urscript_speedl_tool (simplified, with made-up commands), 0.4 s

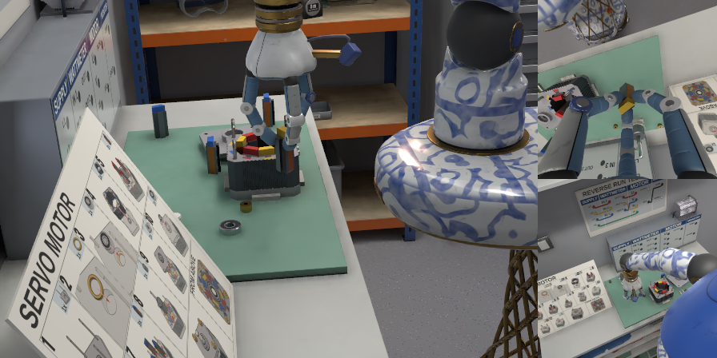R -1 419 1010, 0 100 0, -67 0 -74, 17, tips 0 -16 146, 15 8 146, -15 8 146. Base. Camera 583, -2 43 90, 100 5 0

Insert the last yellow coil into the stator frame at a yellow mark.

speedl(in_tool([-0.080, -0.069, -0.027, 0.01, 0.00, 1.73]), a=5)
rq_move(250)
set_thumb([0.000, 0.000, 0.000])
set_index([-0.003, 0.005, 0.000])
set_middle([0.000, 0.000, 0.000])
set_base([0.000, 0.000, 0.000])
